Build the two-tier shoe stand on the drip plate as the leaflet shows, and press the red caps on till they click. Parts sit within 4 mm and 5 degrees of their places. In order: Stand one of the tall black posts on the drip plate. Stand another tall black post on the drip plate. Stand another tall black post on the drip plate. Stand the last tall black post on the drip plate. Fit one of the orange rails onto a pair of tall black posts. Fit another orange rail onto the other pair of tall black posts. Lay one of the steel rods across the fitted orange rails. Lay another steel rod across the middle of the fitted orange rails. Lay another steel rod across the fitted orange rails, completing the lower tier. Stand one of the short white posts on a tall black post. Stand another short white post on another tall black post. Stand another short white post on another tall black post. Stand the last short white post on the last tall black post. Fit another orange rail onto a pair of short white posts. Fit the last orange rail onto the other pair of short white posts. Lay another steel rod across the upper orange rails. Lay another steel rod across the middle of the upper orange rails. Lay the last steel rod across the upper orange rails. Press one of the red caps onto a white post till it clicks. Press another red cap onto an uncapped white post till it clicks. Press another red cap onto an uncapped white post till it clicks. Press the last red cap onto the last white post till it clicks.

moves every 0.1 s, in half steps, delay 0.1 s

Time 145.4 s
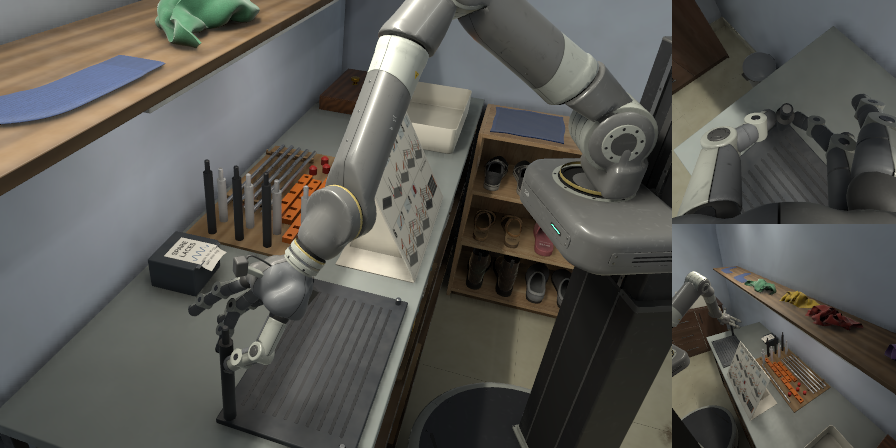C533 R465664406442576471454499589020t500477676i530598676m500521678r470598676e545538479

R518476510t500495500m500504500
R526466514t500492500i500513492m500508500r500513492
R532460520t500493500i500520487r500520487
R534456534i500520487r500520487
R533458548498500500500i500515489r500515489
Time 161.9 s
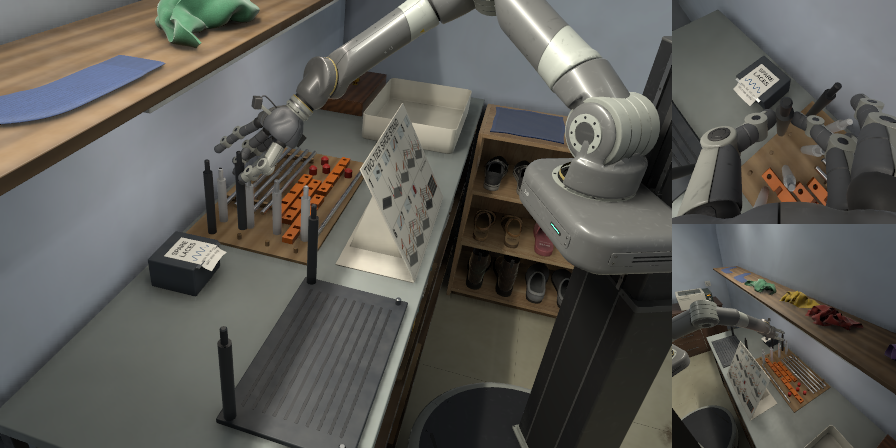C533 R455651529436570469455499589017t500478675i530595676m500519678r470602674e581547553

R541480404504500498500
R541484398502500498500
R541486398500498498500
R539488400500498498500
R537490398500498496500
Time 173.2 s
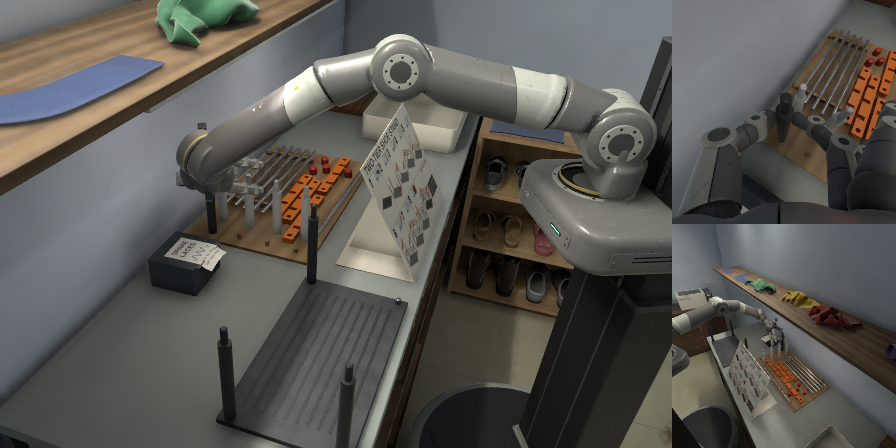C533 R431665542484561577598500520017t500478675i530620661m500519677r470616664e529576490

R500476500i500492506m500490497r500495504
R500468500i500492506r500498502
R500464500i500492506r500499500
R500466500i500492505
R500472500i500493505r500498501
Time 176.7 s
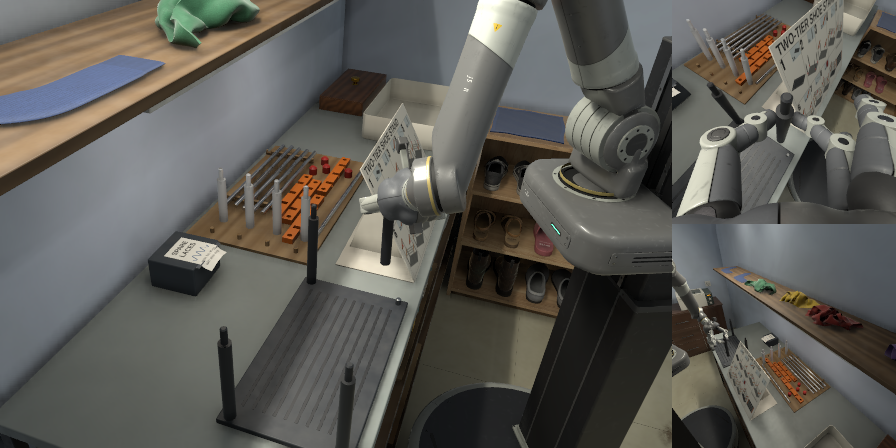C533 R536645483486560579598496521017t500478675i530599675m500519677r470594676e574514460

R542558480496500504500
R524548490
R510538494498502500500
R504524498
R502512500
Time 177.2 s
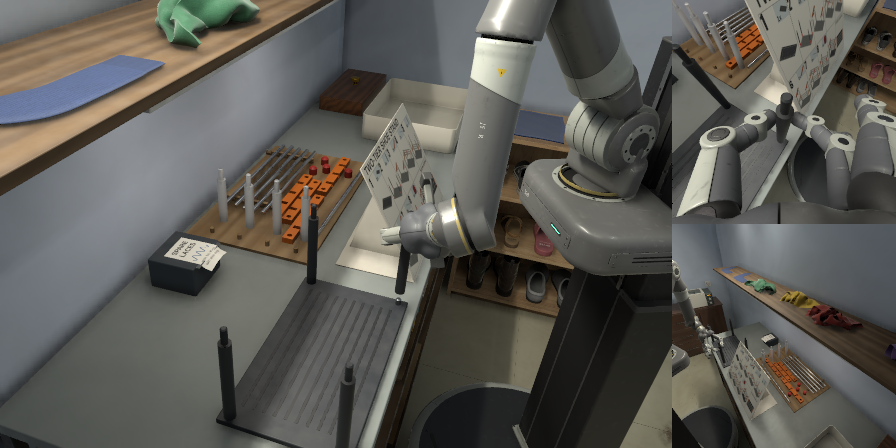C533 R542657480485561578598499521017t500478675i530599675m500519677r470594676e567521453

R500504500
hold
hold
hold
R500508500500498500500e490506502
R500518500
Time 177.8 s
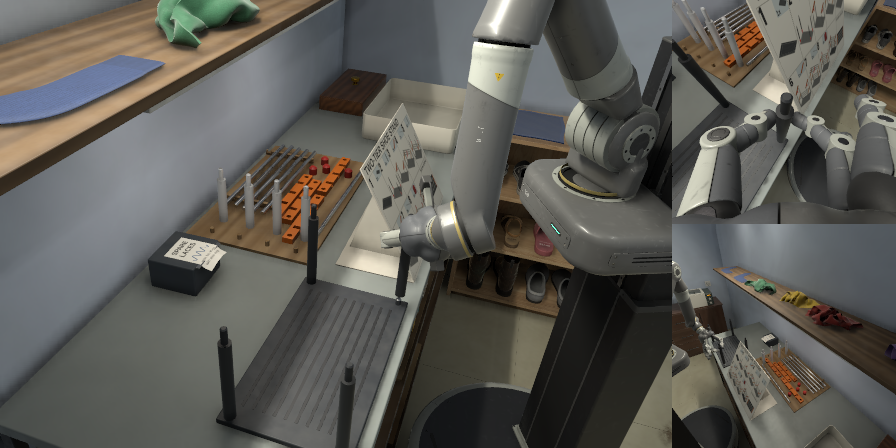C533 R542658480484561577598499521017t500478675i530599675m500519677r470594676e566522453

R498522500
R498518500
R500510500
hold
hold
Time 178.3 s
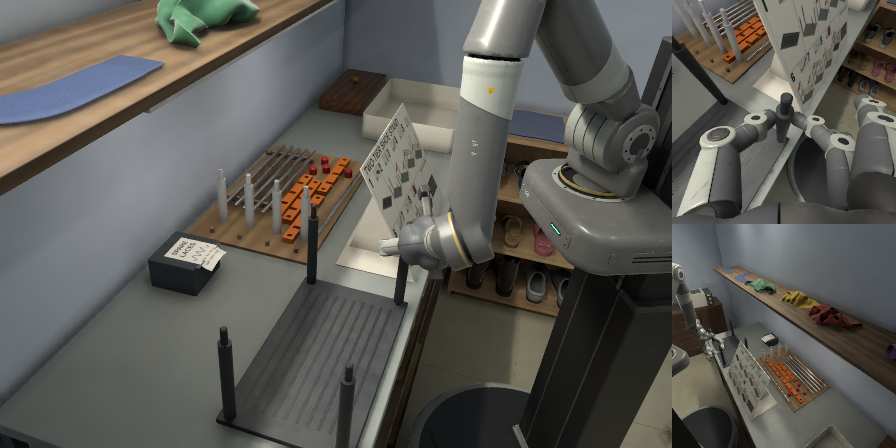C533 R542662480484561577598498521017t500478675i530599675m500519677r470594676e563525451

R502510500
R502518500
R500514500
hold
hold
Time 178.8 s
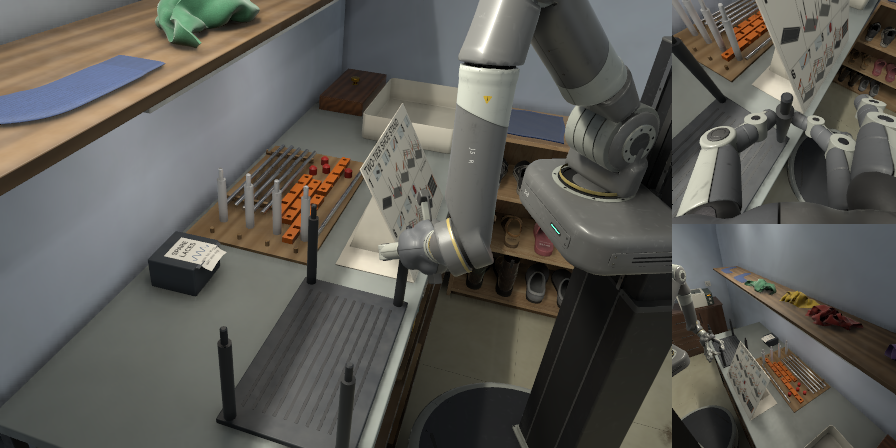C533 R542665480484561578598498521017t500479675i530599675m500519677r470594676e561527450

Rt500504499i500499500m500492498
R500500500t500501499m500497499
R500500498t500499500i500501500m500501500
R502498496t500498500i500501500m500502500
R502490486t500497500m500503500
R504480476t500496500m500504500
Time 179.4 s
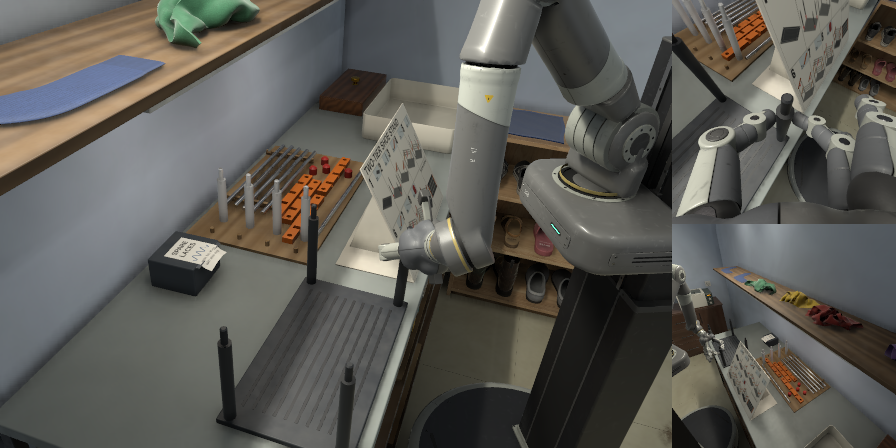C533 R542664478484561577598498521021t500476675i530600675m500521678r470594676e562526450

R506470466t500492500i500512493m500508500r500513493
R504462462i500514491r500522488
R496454468t500495501i500513492
R488446482t500497501i500513490m500503500r500513492
R482442504500500502500i500514489r500510492e536464534
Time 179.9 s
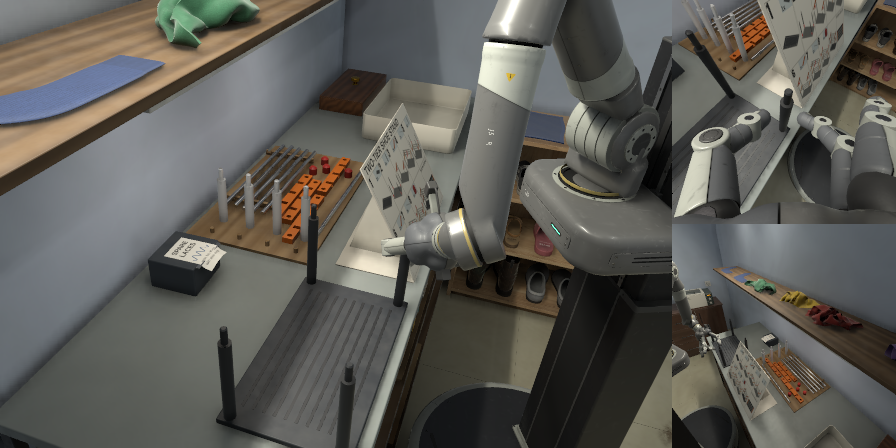C533 R542652470484561577598499522037t500469676i530613667m500529678r470615664e571519451

R482440522i500510491r500509493e537462544
R479446546i500505496
R477454560i500504496r500504497
R477466566i500503497
R479474562i500505496
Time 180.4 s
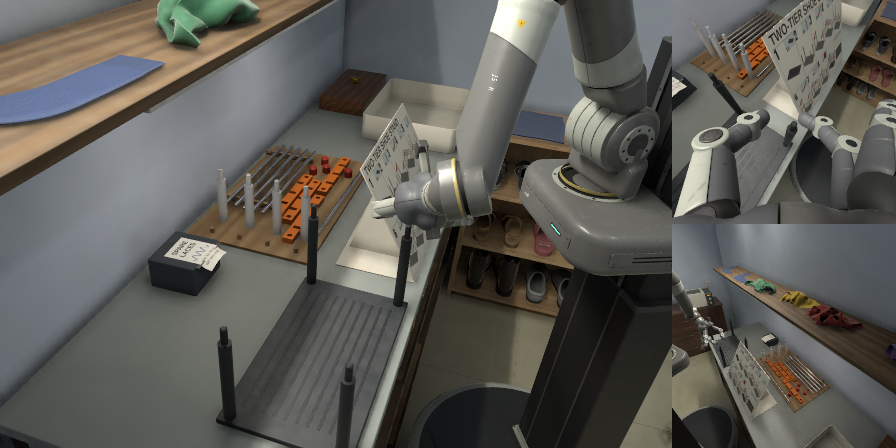C533 R536639482483562577598499521039t500468676i530621661m500530678r470625657e581510463

R485482546i500503497
R490490530
R496496514i500505496
R500498504i500503497
Ri500505496
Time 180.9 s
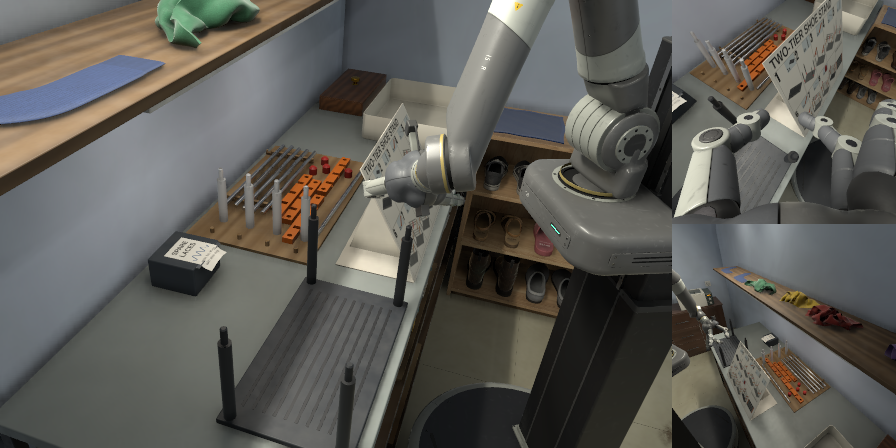C533 R534636490483561577598499521039t500468676i530623659m500530678r470625657e584508467

Ri500502498
hold
hold
R500496500
R500482500e496484502
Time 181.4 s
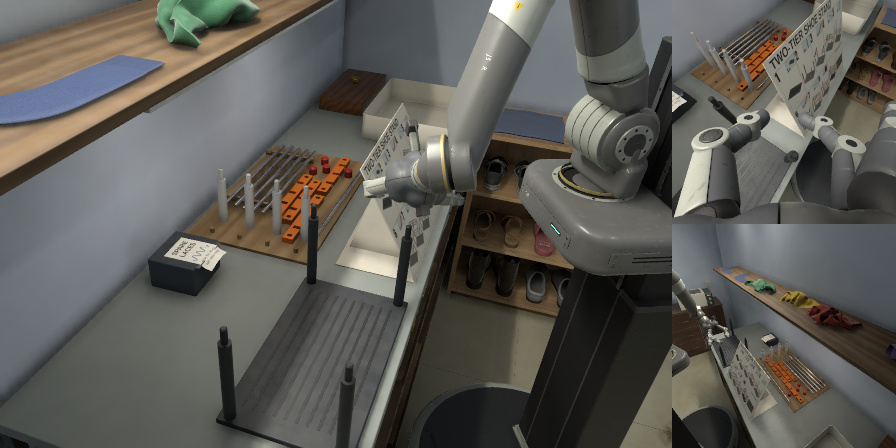C533 R534636490483561577598499522039t500468676i530625657m500530678r470625657e584508467

R500466500e496466502
R500454500e502456500
R500450500500500498500e508454500
R500452500e506456502
R500462500e496462500
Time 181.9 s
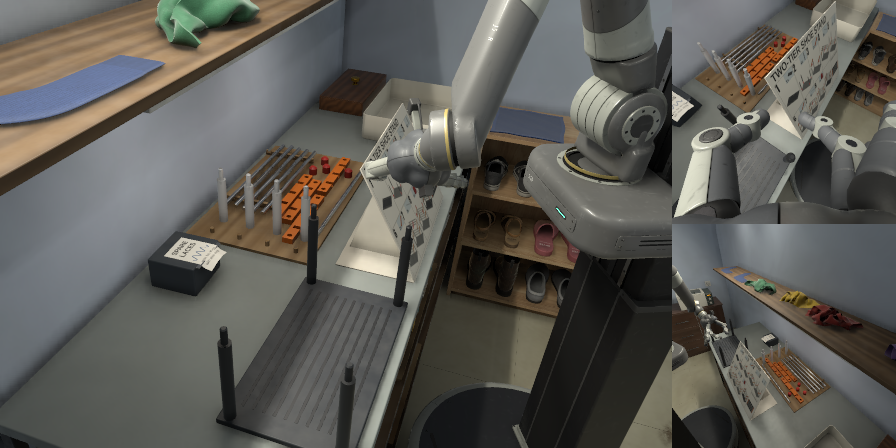C533 R534624489484561577598499522039t500468676i530625657m500530678r470625657e585496467

R500478502e486470496
hold
R500500500
hold
hold
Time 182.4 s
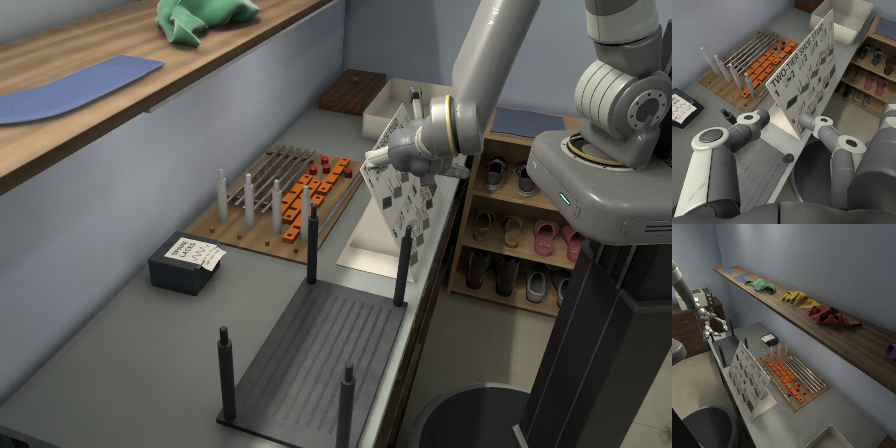C533 R534621490484561577598499521039t500468676i530625657m500530678r470625657e583493467

hold
B499500501
B496500506
B490500517
B482500528
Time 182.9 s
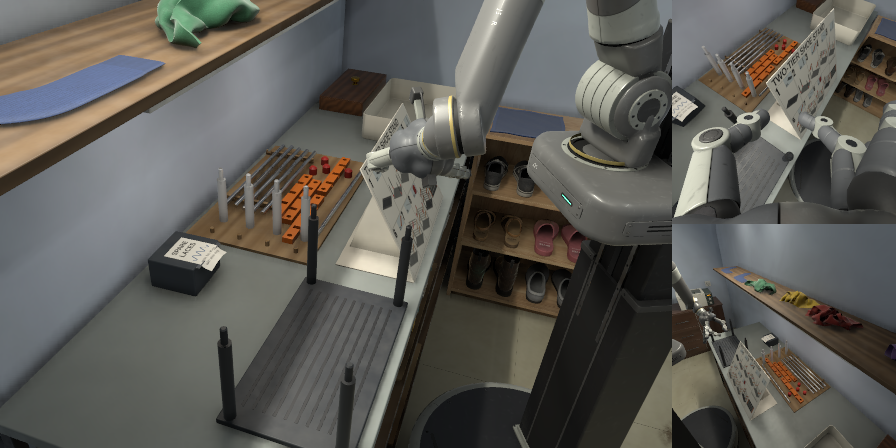C533 R535621487482561577597498525039t500468676i530625657m500530678r470625657e586493465

R504498498 B475499536
B469499543
B464499550
R500498500 B460499558
R502498498 B458498566
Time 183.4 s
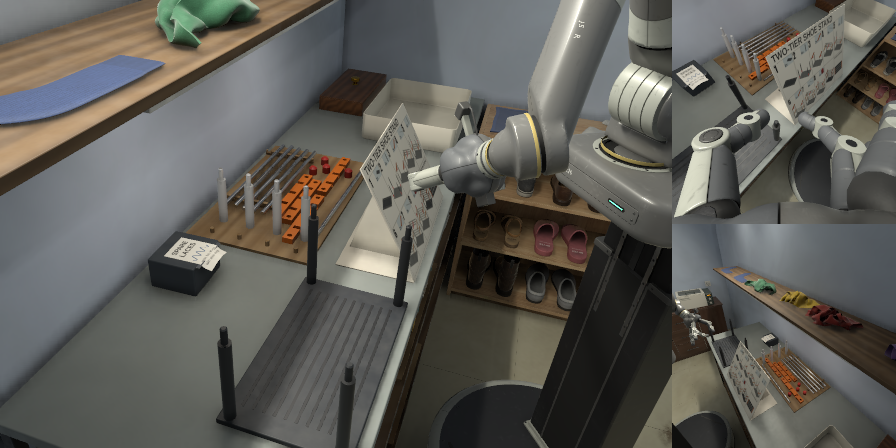C533 R554621470467561571590498543039t500468676i530625657m500530678r470625657e608493459

B456498571
B455498572
B456498571
B458498570
B461498565
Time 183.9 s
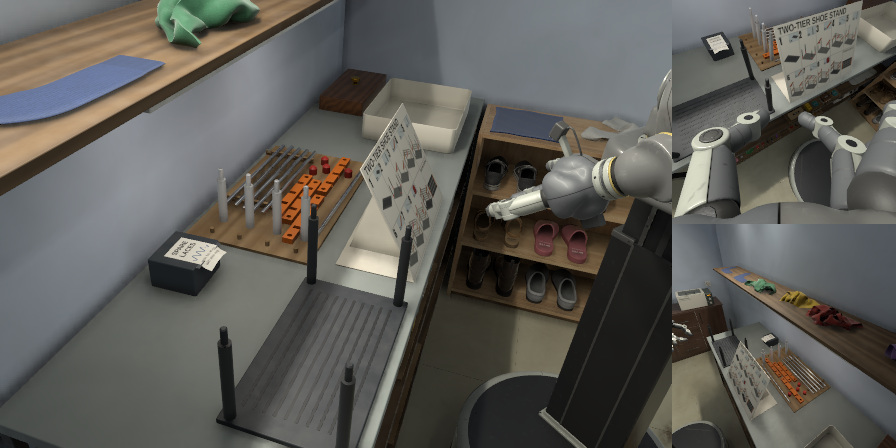C533 R585621453448561559574499567039t500468676i530625657m500530678r470625657e639493458

B465499558
B470499548
B477500539
B484500528
R496502499 B491500518
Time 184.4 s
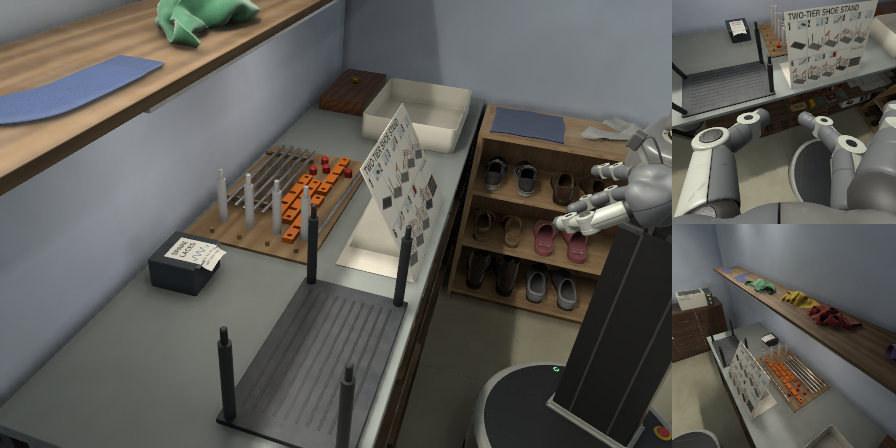C533 R605621448438561550562499578039t500468676i530625657m500530678r470625657e657493462

R496502502 B495500506
B492500491
B483501474
R500498503 B472501458
R501498506 B464502445
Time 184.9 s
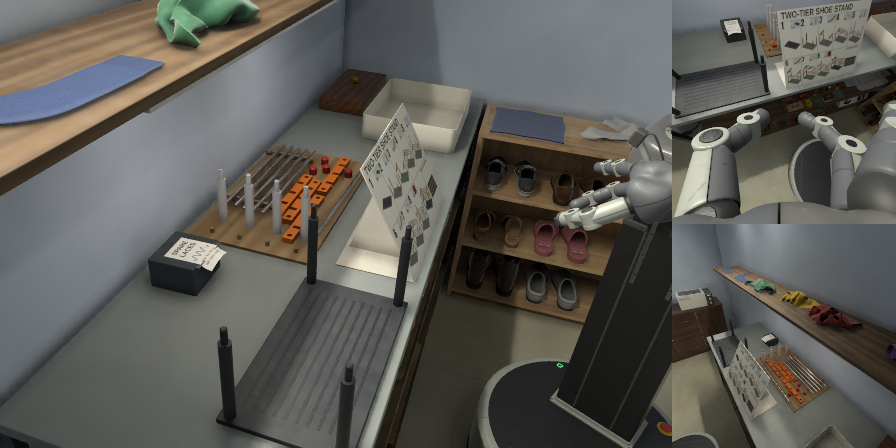C533 R606621459442561553567498575039t500468676i530625657m500530678r470625657e660493469

B458503435
B455503429
B454503430
R502498501 B456503432
B460503438
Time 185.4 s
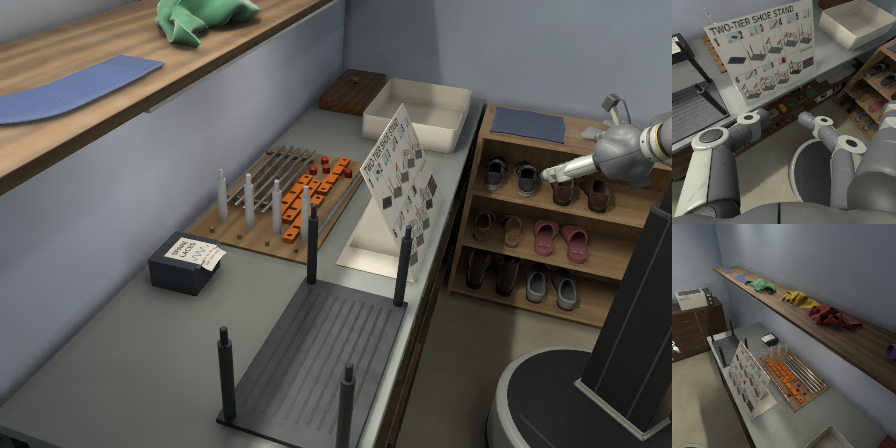C533 R615621498457561566583499555039t500468676i530625657m500530678r470625657e670493494

B467502450
B475502465
R499500496 B486501479
B497501492
R497502495 B507501492
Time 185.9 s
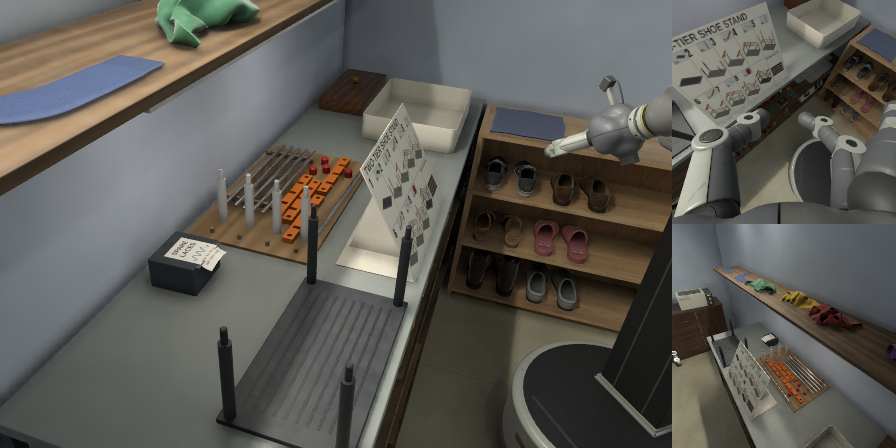C533 R623621515465561571589499545039t500468676i530625657m500530678r470625657e676493505

B516501480
R498500501 B526500465
B534499452
R495502503 B541499442
B547498435
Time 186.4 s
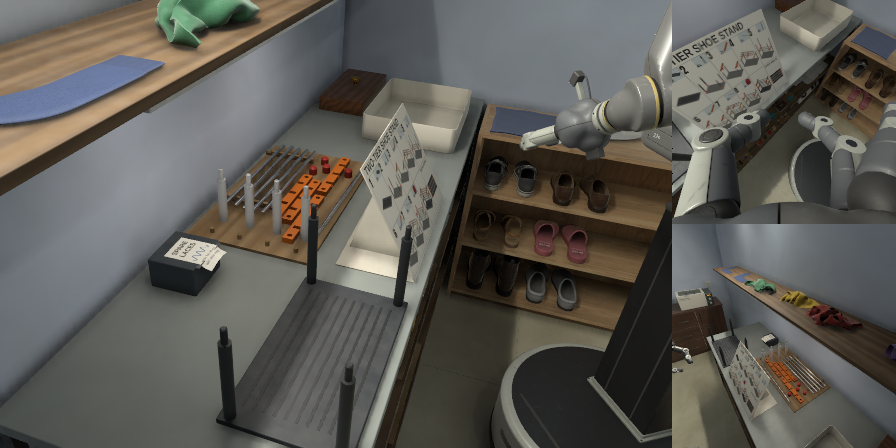C533 R606621524475561575594499533039t500468676i530625657m500530678r470625657e658493507

B552497428
B555497424
B557496422
B557496422
B555496425
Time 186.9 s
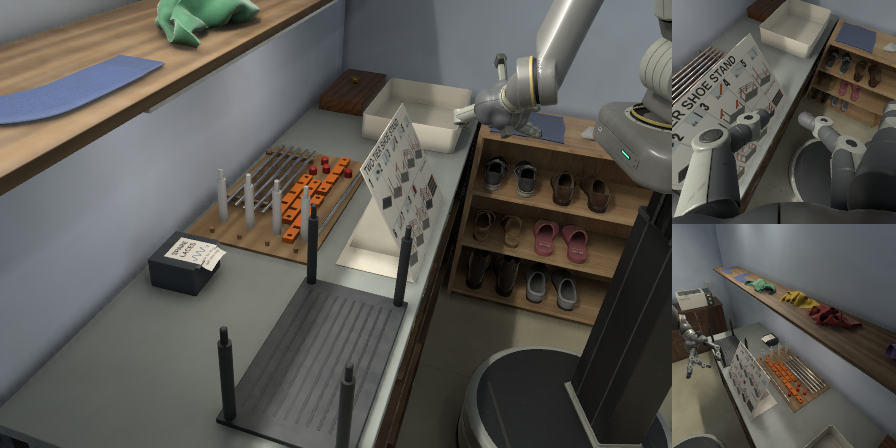C533 R579621550497561579600499505039t500468676i530625657m500530678r470625657e624493519

R500500502 B551496431
B546497437
B540497447
B532498457
B524499470
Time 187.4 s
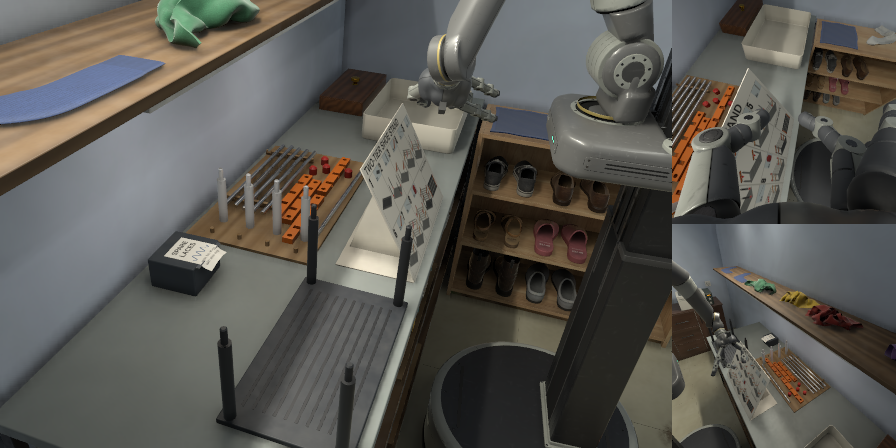C533 R564621576515561577598498482039t500468676i530625657m500530678r470625657e601493536

R503498497 B515499482
hold
hold
R500498500t500501500 B500500500
R488498507m500499500
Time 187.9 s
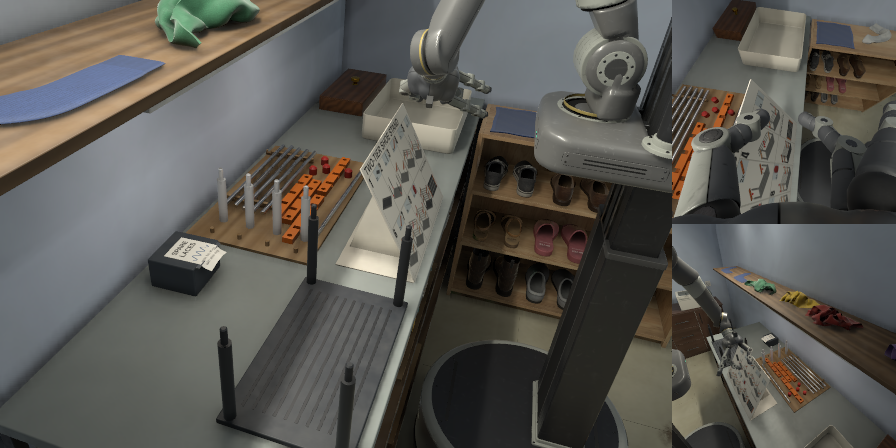C533 R562621580517561577598499479038t500468676i530625657m500530678r470625657e598493539

R470496515499498498500
R451492524501496497500
R436490533504494498500
R420490542504494498500
R413490545502494499500
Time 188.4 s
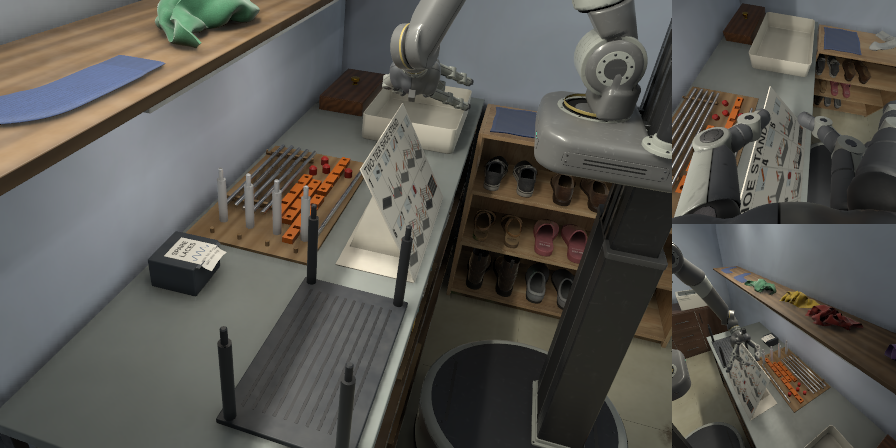C533 R547619587516560578598497482037t500469676i530625657m500529678r470625657e592496542

R409490547502492499500
R409492547502492499500
R409498547502494499500e457534527
R409506547503494501500e454538529
R415520546503494503500e452544525
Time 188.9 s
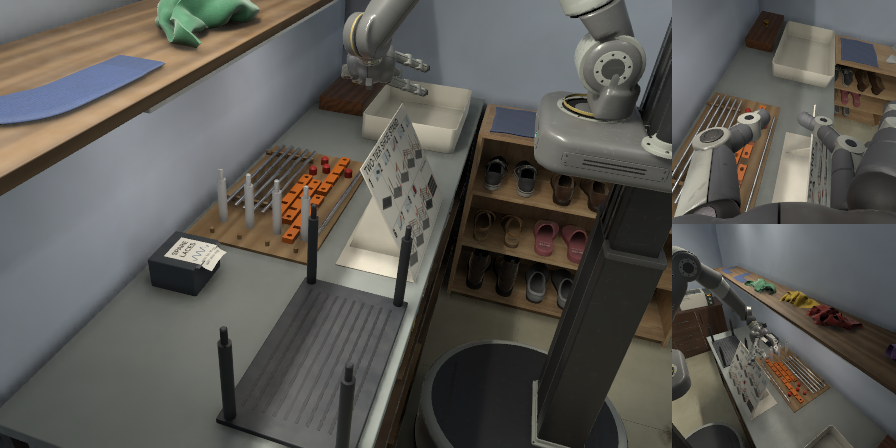C533 R522618600513559580599495487037t500469676i530625657m500529678r470625657e580505548

R423534543502494505500e451548524
R434550538501496506500
R445564535497500508500
R465576529494502507500
R479584522492504506500
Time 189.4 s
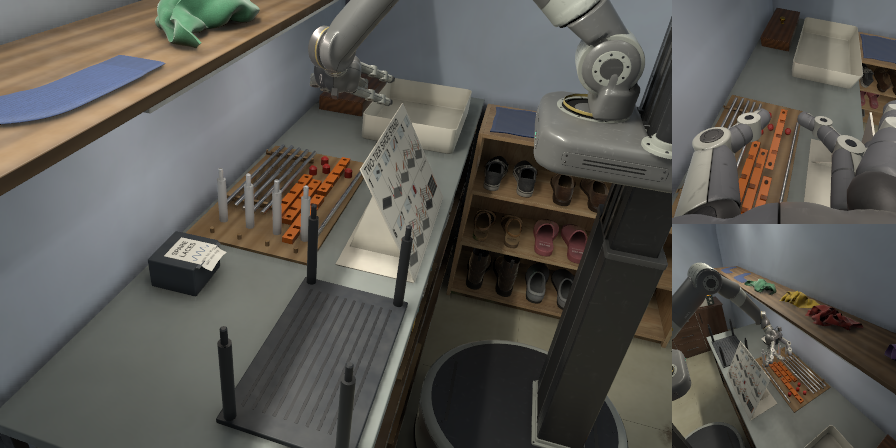C533 R506633611511560579599499487037t500469676i530625657m500529678r470625657e567519554

R494592516489508505500
R501598513486512504500
R503602512486512502500e470564535
R501602513486512502500e471570539
R499600512487512501500e473574534
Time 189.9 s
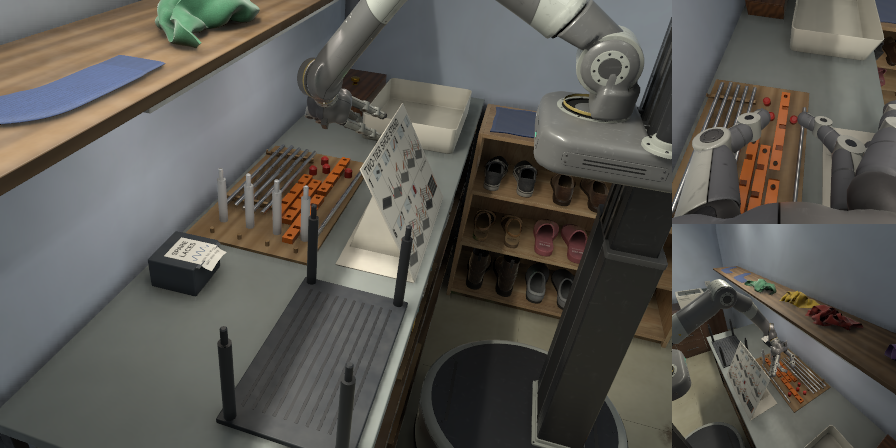C533 R505660614518569570597499476037t500469676i530625657m500529678r470625657e557537562

R498596510487512499500
R499586507489508500500
R501570506494506501500
R502552504
R498536501498500501500
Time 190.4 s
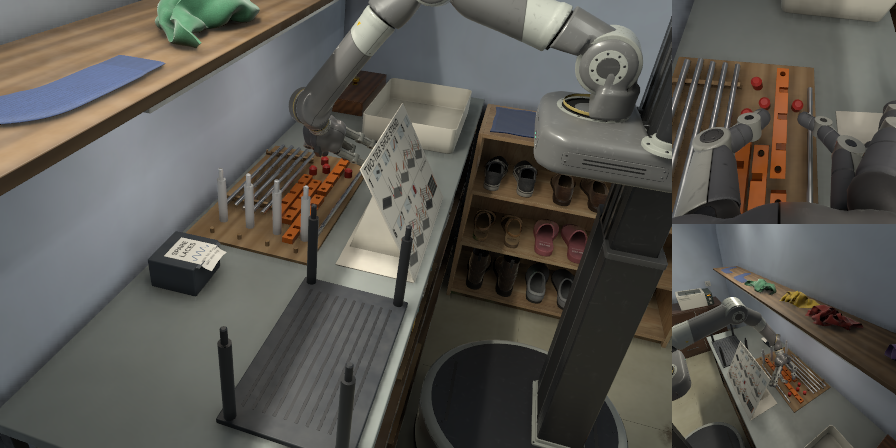C533 R505681616524574563595496468037t500469676i530625657m500529678r470625657e552555567

R498522501
R500512500
R500504500
hold
hold
hold
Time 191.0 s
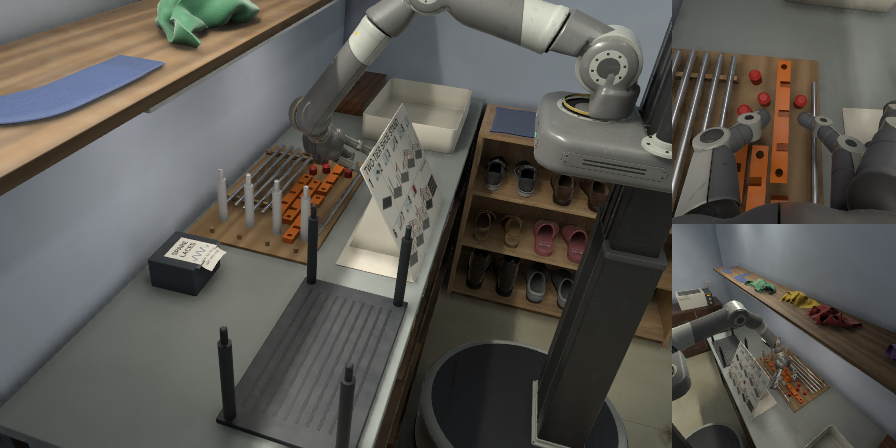C533 R505685616523574563595497469037t500469676i530625657m500529678r470625657e551557567

R500516500
R500532500
R500538500
R500534500498500501500
R502530499
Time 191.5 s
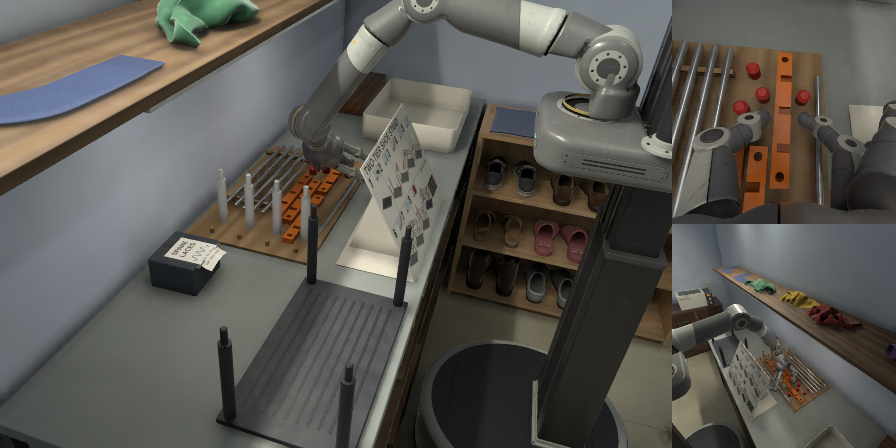C533 R505692616524574563595496469037t500469676i530625657m500529678r470625657e550563568

R500524500
R500520500
R500516500
R500512500
hold
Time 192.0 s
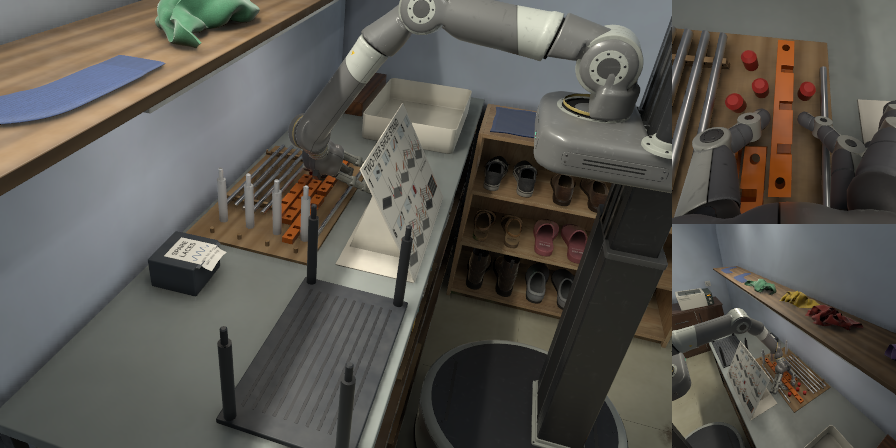C533 R505697616523575563595497469036t500470676i530625657m500529678r470625657e549568567

Rt500499500
hold
Rt500503500m500496500
Rt500511500m500489500
Rm500489500
Rt500505500m500497500
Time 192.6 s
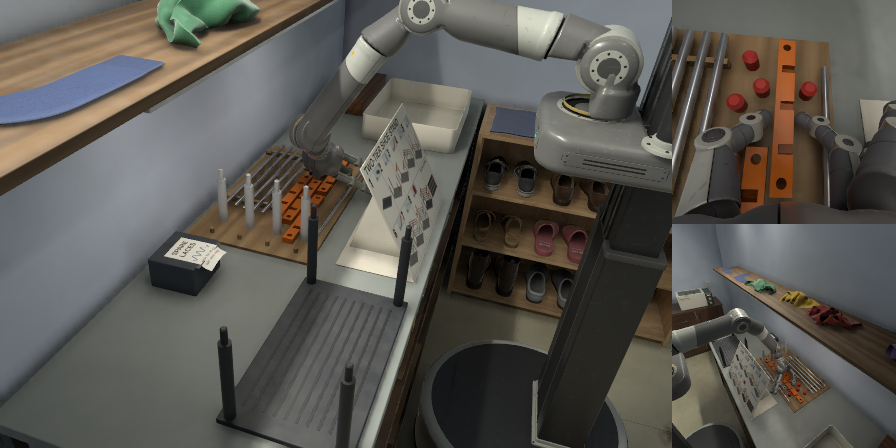C533 R504697616523574563595497469025t500475676i530625657m500523678r470625657e549568567

R504504498t500503498i500498502m500494497r500498502
Rt500508496i500493506m500485493r500494505
Rt500514494m500477490r500493506
Ri500492506r500493506
R504500498t500515495i500492506r500492506
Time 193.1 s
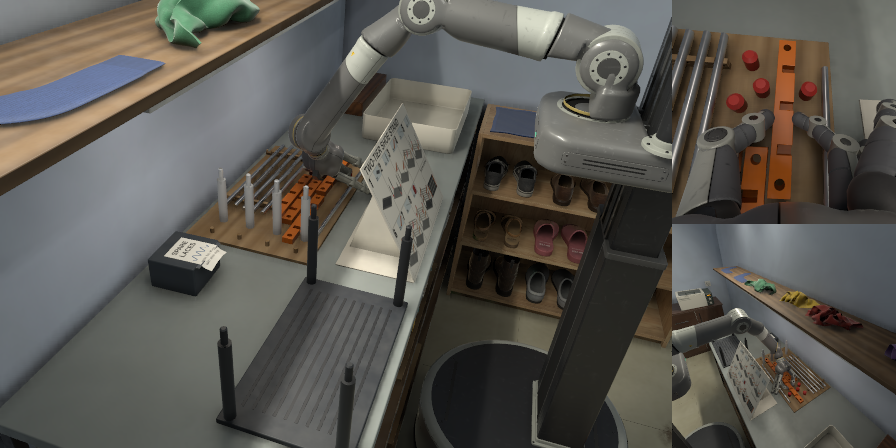C533 R504697616523574563595497469022t500475675i530618663m500521677r470619662e549568567

R502490499i500492506m500479492r500492506
R502478499i500492505r500492506
R500464500t500510497i500492505m500485495r500492505
R500456500t500505499i500492505m500491498
R500460500i500492505r500497502
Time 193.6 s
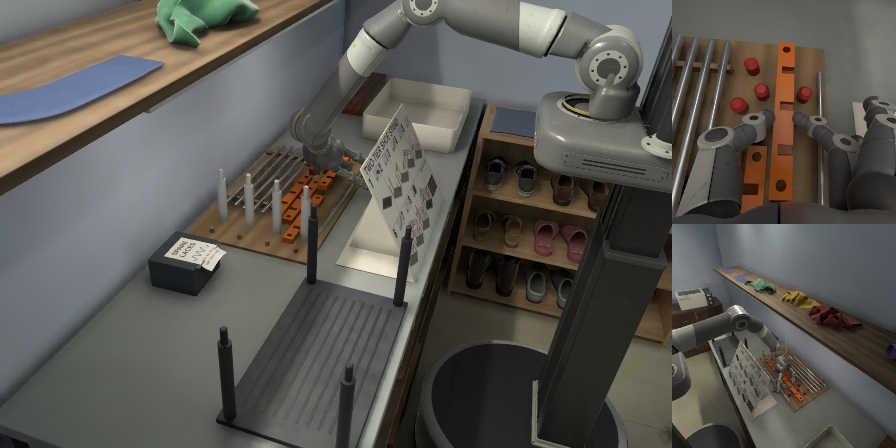C533 R505690616523575562595497469023t500475675i530606671m500522677r470606671e550561567

R500468500t500507498i500492505m500488497r500496502
R500484500t500510497i500494503m500486495r500496502
Rt500511496m500484494r500497501
Rt500513496m500481493r500497502
R500500500t500514495i500498501m500479492r500496502
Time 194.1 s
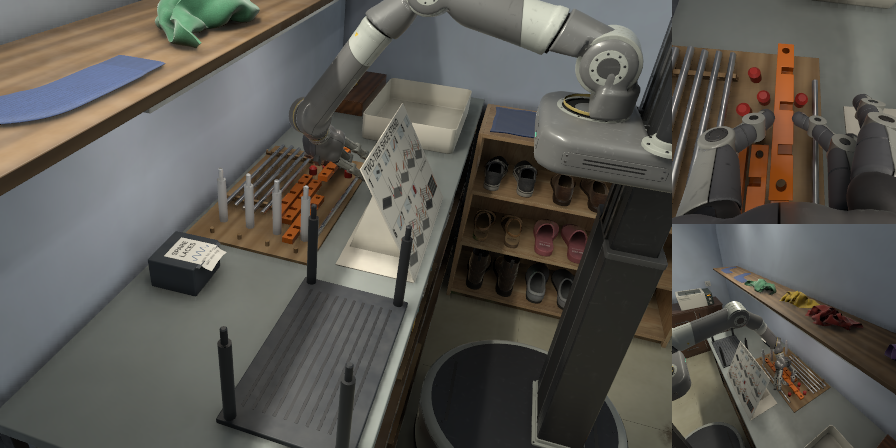C533 R505686616523575562595496469022t500475675i530597675m500521678r470602673e551558568

R501498497t500515495i500497501m500478491
R496492486500498500500r500498500
R489482470497494499500r500498500
R482470449493490499500r500497501
R477460432490486498500
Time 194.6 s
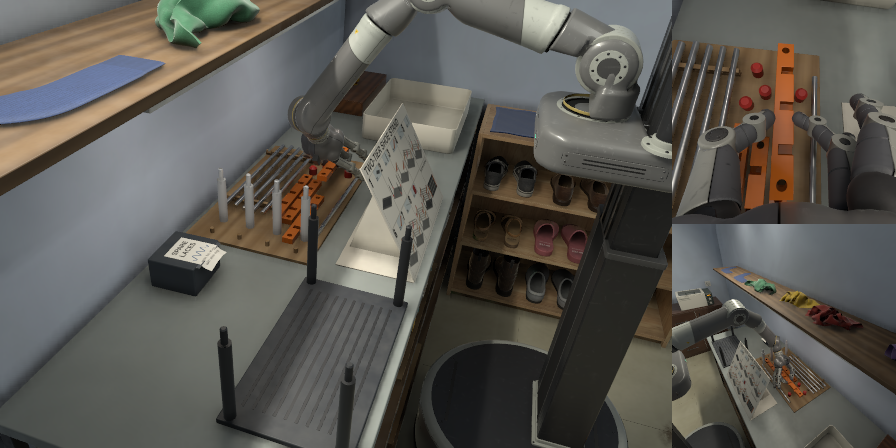C533 R502682610521576561596495473022t500476675i530594676m500521678r470597675e551554565

R472454421488484499500e509456485
R468450413488482499500e511456484
R470448411488480499500
R471448408488480499500
R471448408491480500500
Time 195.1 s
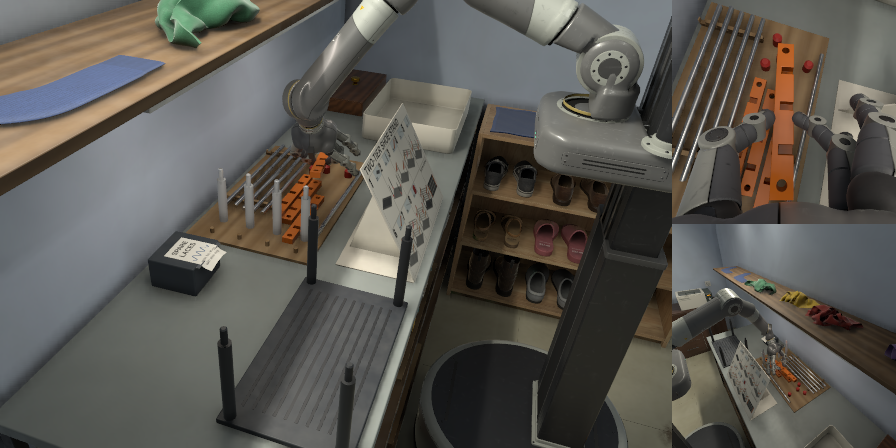C533 R494669586511582556599492491022t500476675i530594676m500521678r470595676e554541560

R471452408491480500500
R471454408491480500500
R472454405492478501500
R473456405493478503500e508474474
R476460401495478502500e506480473
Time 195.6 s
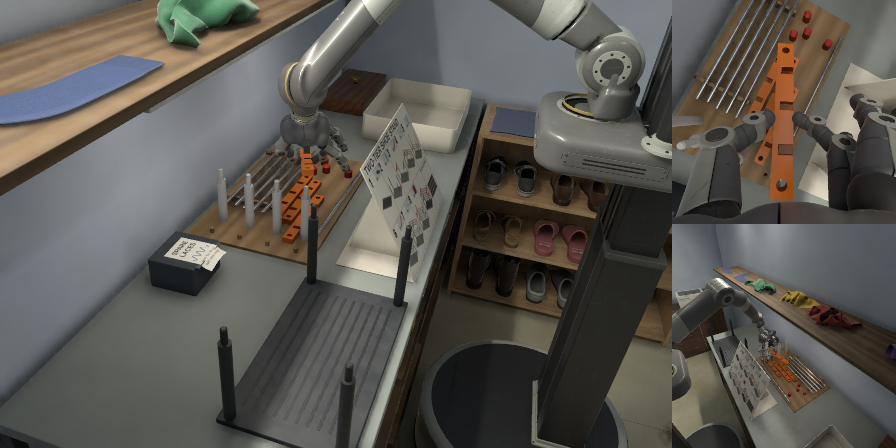C533 R486656560499586551599494512022t500476675i530594676m500521678r470595676e557533552

R478464400496478502500
R480466400497478503500
R481468397498476505500
R483470396498476505500
R485476397498476505500
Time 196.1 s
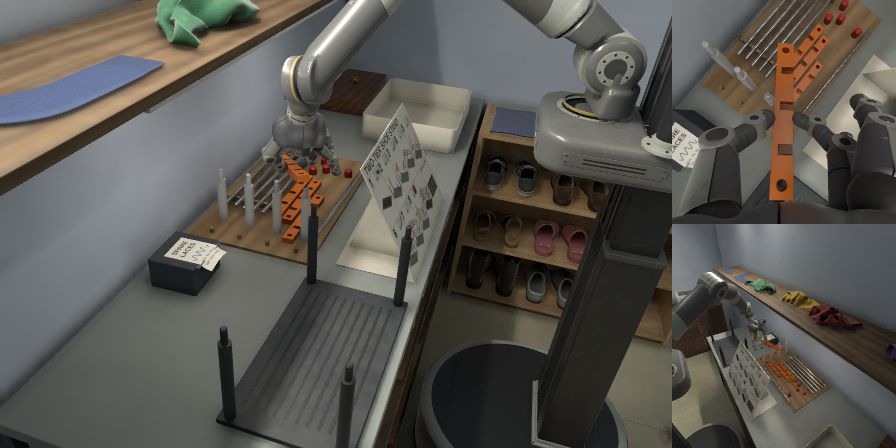C533 R480647532486587547594497534022t500476675i530594676m500521678r470595676e558528541

R487478396500476504500
R493480394500478504500e500500461
R496480392500478504500e500500461
R503480394500478504500e503496457
R511480395501478506500e505496456
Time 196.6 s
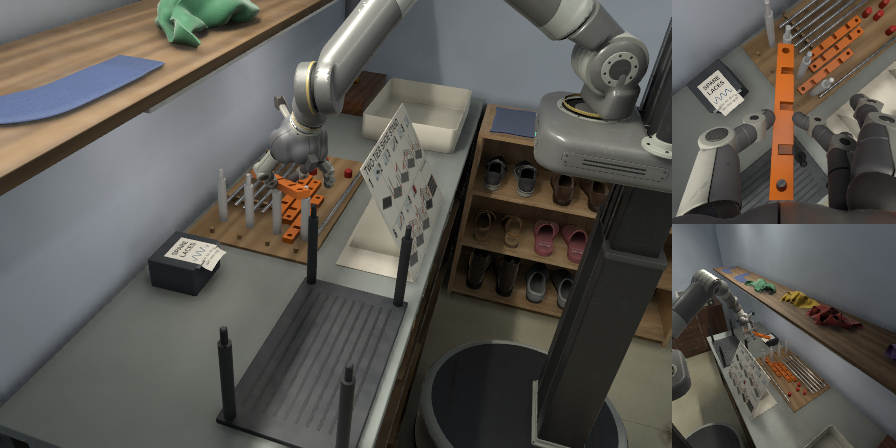C533 R478642502472586542584501554022t500476675i530594676m500521678r470595676e558527529

R514480393502478505500
R515482395502480504500
R514484393502480504500
R516484392502480505500
R516484392503480507500
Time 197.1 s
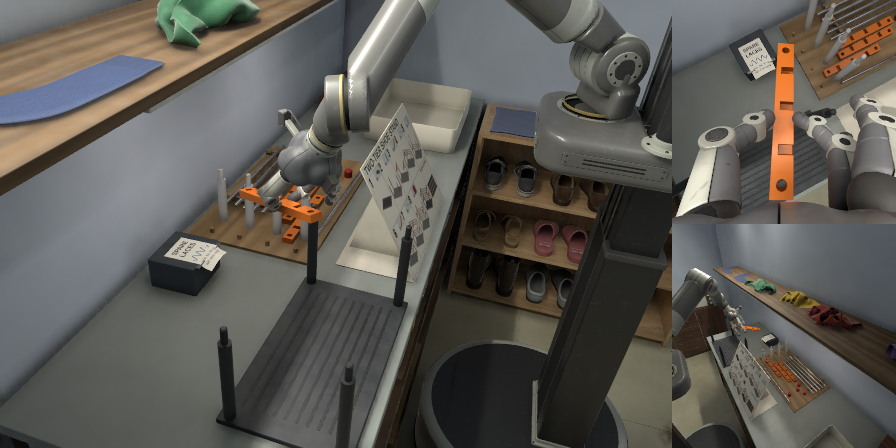C533 R482637473461584537572503569022t500476675i530594676m500521678r470595676e560528515

R517486394502480505500
R517488394502480505500
R517488394503480507500e507520447
R517486394505480507500
R517488394505480507500
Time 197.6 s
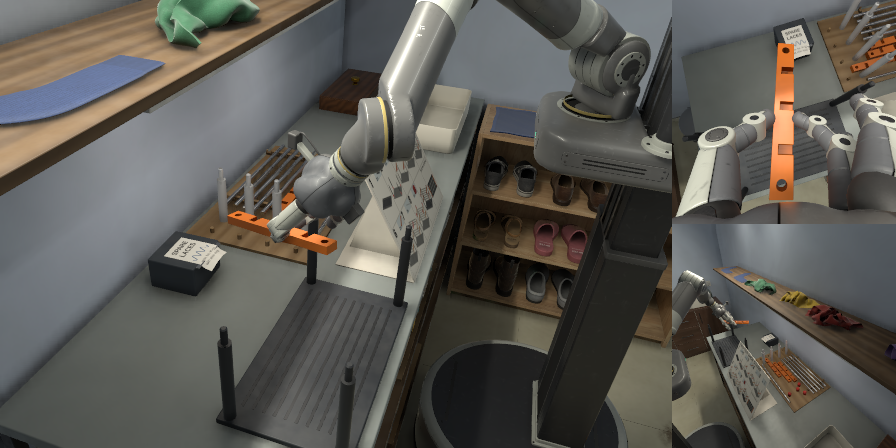C533 R486633443450580532558503582022t500476675i530594676m500521678r470595676e562533499

R516490392505480507500
R518492392506482508500
R517494394504482509500
R517498394506480508500
R516508401506482508500
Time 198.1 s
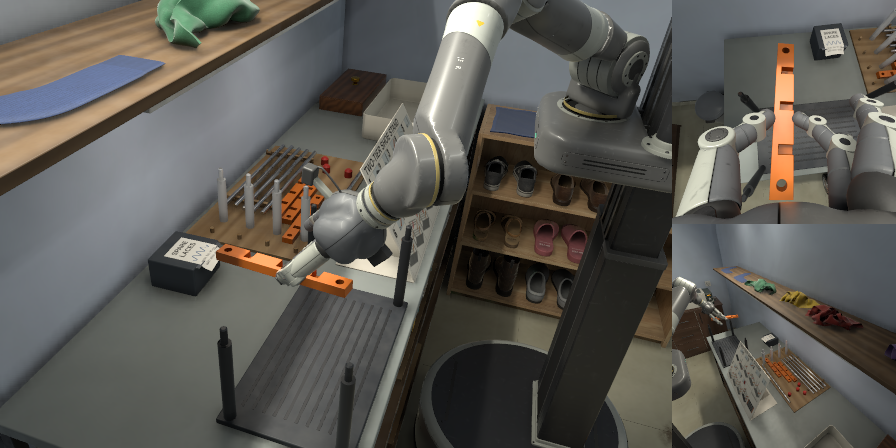C533 R490631413440575527542501591022t500476675i530594676m500521678r470595676e568544480

R513520411506484508500
R511534430505488507500
R507542451502492505500
R502540475500494504500
R500534491
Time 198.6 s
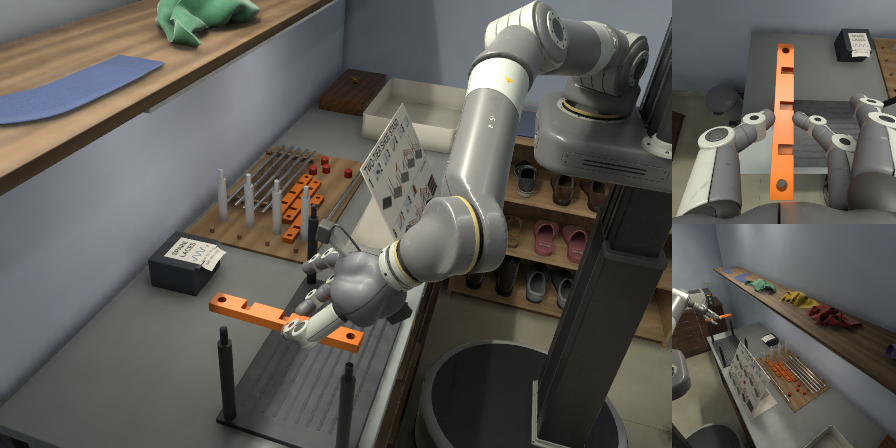C533 R493640396434571524533499594022t500476675i530594676m500521678r470595676e573559466

R501522497
R502514499t500509496i500499500m500485494r500499500
R500506500t500505498m500491497r500498501
Rr500499500
Ri500501500
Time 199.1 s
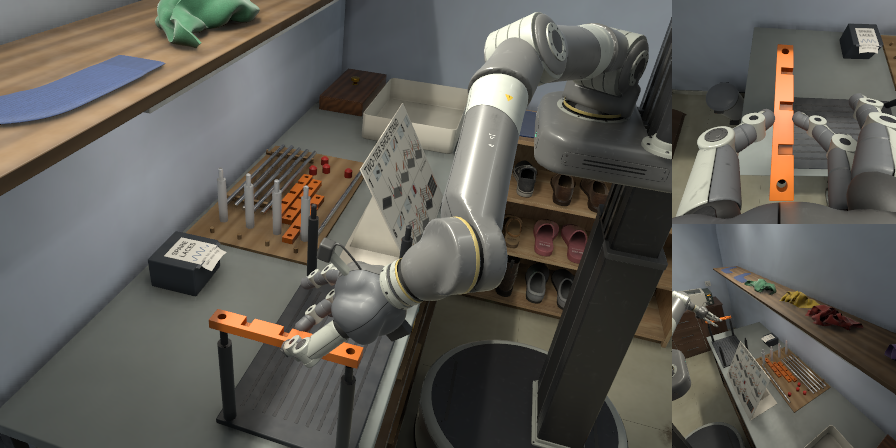C533 R493644395434571523533500594023t500475675i530593677m500522678r470594677e573561466

hold
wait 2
R500504500501500502500
R502510499502500504500
R503516501
R501516502
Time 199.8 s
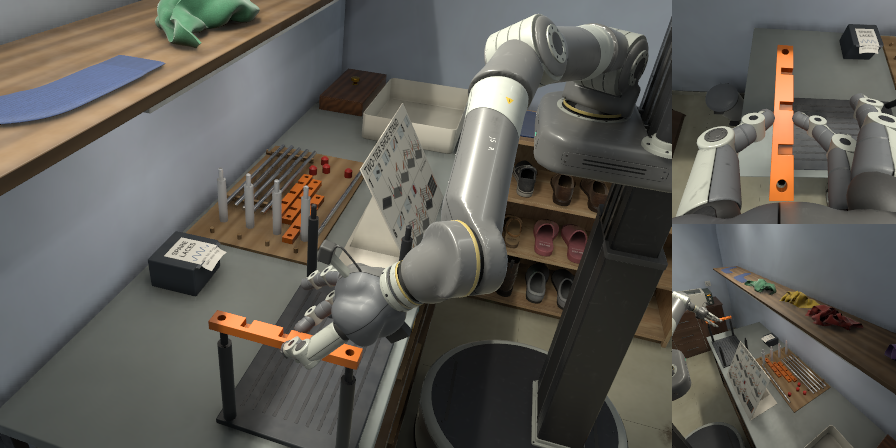C533 R493645395433570524533500594023t500475675i530595676m500522678r470594676e574562465

R499510503
hold
hold
R502510499
R500522500
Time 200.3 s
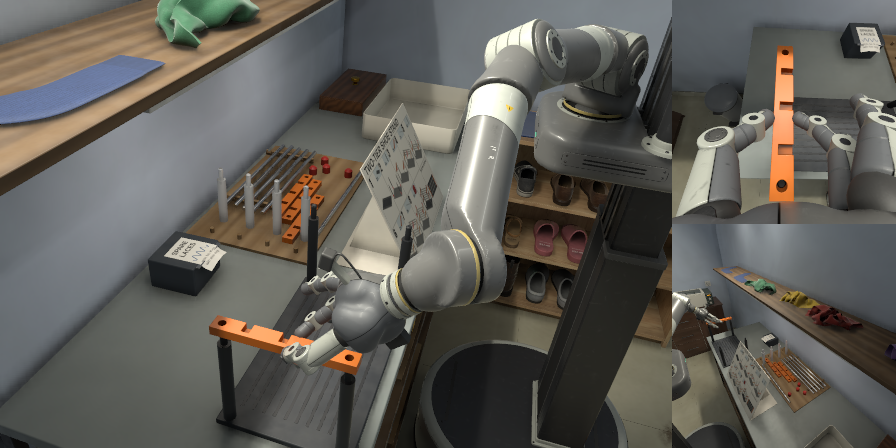C533 R493647396432570524533500594023t500475675i530595676m500522678r470594676e574563465

R500532500
R500530500
R503520501
hold
hold
